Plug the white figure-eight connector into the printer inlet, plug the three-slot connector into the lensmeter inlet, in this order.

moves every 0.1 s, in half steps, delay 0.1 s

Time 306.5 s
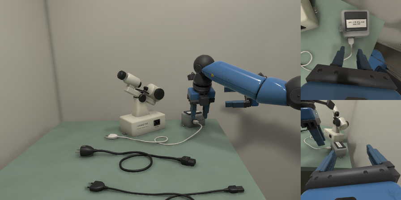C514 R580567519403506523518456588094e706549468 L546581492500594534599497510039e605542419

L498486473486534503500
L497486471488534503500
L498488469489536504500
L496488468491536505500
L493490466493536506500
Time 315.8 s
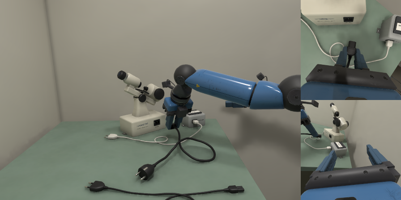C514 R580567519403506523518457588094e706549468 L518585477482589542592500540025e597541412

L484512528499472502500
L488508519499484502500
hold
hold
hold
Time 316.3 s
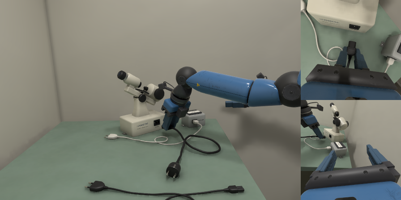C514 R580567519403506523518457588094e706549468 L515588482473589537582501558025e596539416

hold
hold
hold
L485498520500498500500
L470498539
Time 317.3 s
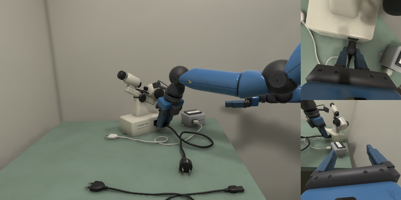C514 R580567519403506523518457588094e706549468 L509588489473589537581501558025e590531422

L495498507
L495500507
L497500507
hold
L495498507
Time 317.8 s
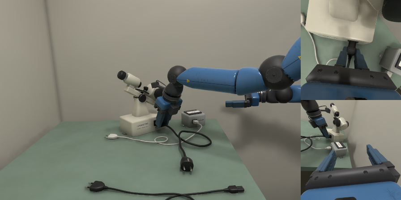C514 R580567519403506523518456588094e706549468 L508588491473589536581501558025e588528423

hold
hold
L500498500507500505500
L505496493510500507500
hold
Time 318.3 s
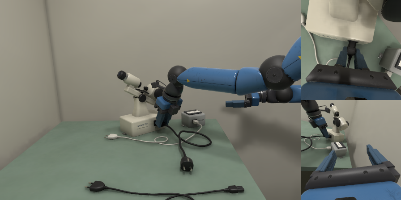C514 R580567519403506523518456588094e706549468 L508587491472589537581501558025e589530423

L501498498504500502500
L498498504
L498500506
L495500507
L495498507
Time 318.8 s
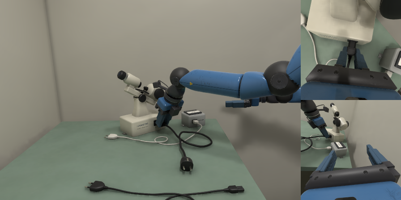C514 R580567519403506523518456588094e706548468 L508587491471587541581500558025e591532421

L498500506
hold
hold
hold
L494498508
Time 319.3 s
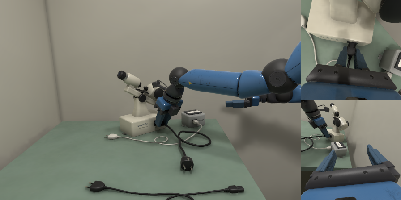C514 R580567519403506523518456588094e706549468 L508587492471587541581500558025e590531422

L489498515
L487498520500500500500
L483498525
L480496526
L481496529
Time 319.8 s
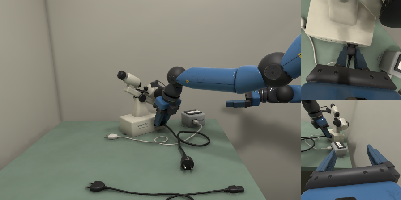C514 R581567519403506523518456588094e706549468 L507587493472588539581500558026e587527424

L482494527
L483494525
hold
hold
R497502501 L487494516
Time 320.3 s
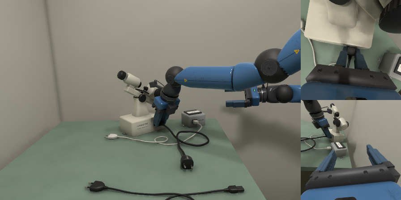C514 R580567519403506523519456588094e706549468 L506587494473588539581500558025e585524426

hold
L490494513
L499494502
R498502504 L504496495
R501500503 L506494496
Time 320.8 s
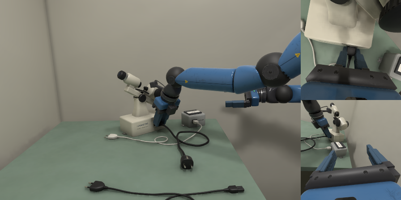C514 R580567519403507523518457588094e706549468 L506588494471587540581500558025e587526425

R503498497 L505494493
hold
hold
L504494495
L501494498500500500520
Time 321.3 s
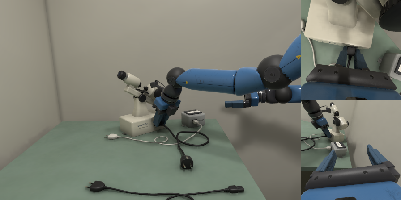C514 R580568519403507523518457588094e706548468 L506588494471587540581500558025e588528424

L501494498
R502498501 L500494500
hold
hold
R500500500 L500502500
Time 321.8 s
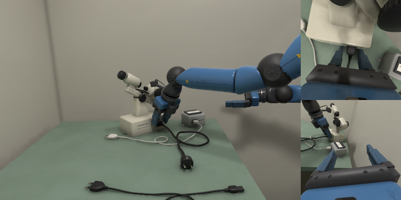C514 R580567519403506523518456588094e706549468 L506587494471587540581500558045e587527424

hold
hold
hold
L505482493
L511460485
L517438477
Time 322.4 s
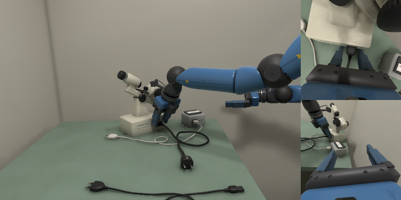C514 R580567519403506523518457588094e706549468 L506585494471587540581500558045e588528423

L521424472
L522418470
L521422472
L512452481
hold
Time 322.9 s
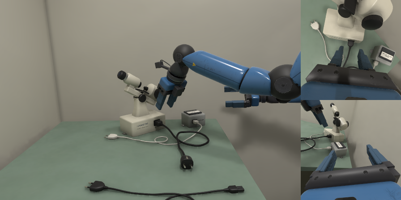C514 R580567519403506523518456588094e706549468 L512565486470586540581501558045e593535418

hold
L499500502
hold
hold
L502498501
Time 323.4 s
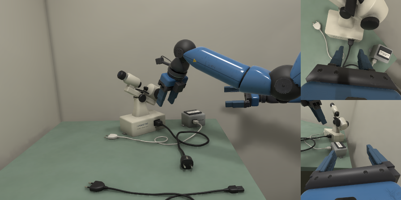C514 R580567519403506523518457588094e706549468 L512564486471587540581500558045e592535418

hold
L500498500
hold
hold
hold
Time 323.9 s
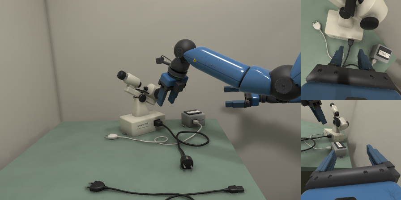C514 R580567519403506523518457588094e706549468 L512563486471587540581500558045e592535418

done
